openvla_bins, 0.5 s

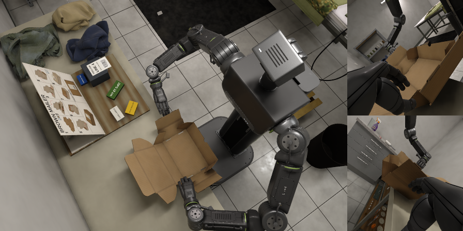R -49 -44 1419, 10 68 72, 32 66 -68, 81, tips 13 -21 97, 18 100 98, 3 100 99, -10 102 95, -24 98 78. L 66 326 1232, -10 5 99, 18 98 -3, 26, tips 13 -20 104, 18 -58 105, 3 -59 105, -10 -59 102, -23 -61 92. Base. Camera 2189, 3 -35 -94

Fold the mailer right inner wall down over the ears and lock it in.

128 128 128 128 128 128 255 128 128 128 128 128 128 128 128 128 128 128 128 128 128 128 126 130 155 128 128 128 53 128 126 128 128 131 128 128 131 128 128 130 128 128 129 128 128 128 128
